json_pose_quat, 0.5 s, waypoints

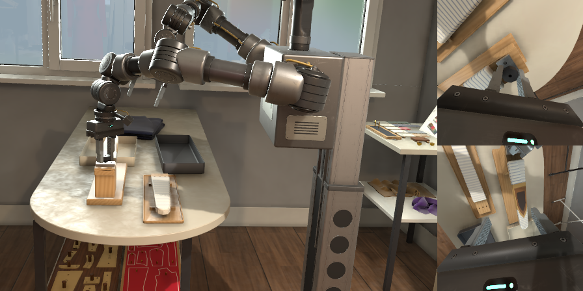R 537 -139 310, 33 9 -94, 93 11 34, 86. L 636 36 146, 1 0 -100, 66 75 0, 30. Base. Camera 383 1603 614, -6 -97 -25, -100 5 6
{"right": {"position": [0.537, -0.139, 0.310], "rotation": [0.095, 0.652, 0.738, 0.145], "gripper": 0.086}, "left": {"position": [0.636, 0.036, 0.146], "rotation": [0.003, 0.353, 0.936, 0.000], "gripper": 0.030}, "base": [0.000, 0.000, 0.000]}

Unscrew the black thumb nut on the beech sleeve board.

{"right": {"position": [0.537, -0.138, 0.310], "rotation": [0.096, 0.652, 0.738, 0.146]}, "left": {"position": [0.635, 0.037, 0.146], "rotation": [0.003, 0.032, 0.999, 0.001], "gripper": 0.042}}
